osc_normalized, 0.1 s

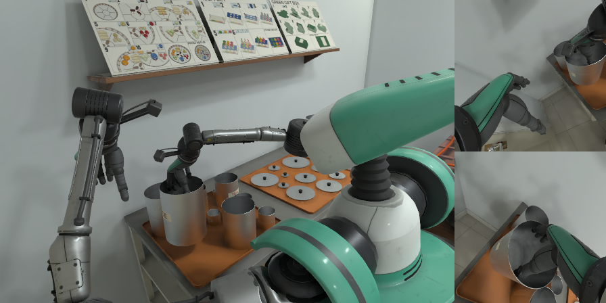R 567 124 231, -11 -1 -99, 99 4 -11, 96, tips 23 -2 126, 23 116 120, 5 112 126, -13 100 117, -19 34 62. L 446 342 394, 0 0 -100, -100 0 0, 96, tips 15 12 123, 21 -106 124, 4 -106 125, -13 -107 122, -28 -104 102. Base. Camera -121 466 664, 73 -58 -37, -64 -76 -7

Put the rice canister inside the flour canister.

[0.008, -0.039, 0.130, -0.006, -0.006, -0.013, -1.00, 0.000, 0.000, 0.000, 0.000, 0.000, 0.000, 0.000, 0.000, 0.000, 0.000, 0.000, 0.000, 0.000, 0.000, 0.000, 0.000, 0.000, 0.000, 0.000, 0.000, 0.000, -1.00, 0.000, 0.000, 0.000, 0.000, 0.000, 0.000, 0.000, 0.000, 0.000, 0.000, 0.000, 0.000, 0.000, 0.000, 0.000, 0.000, 0.000, 0.000]
